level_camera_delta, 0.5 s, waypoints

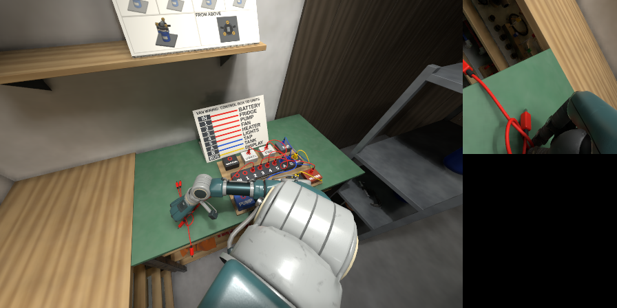R -208 691 239, -15 97 21, -79 0 -61, 0, tips 15 40 126, 16 54 126, 7 44 74, -10 40 66, -21 39 59. Base. Head -54 49. Camera 1521, 0 76 65, 100 0 0

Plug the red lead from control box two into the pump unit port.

R495490499501503500501t502517493i503480493m500500495r500501495l501501496 B500500500
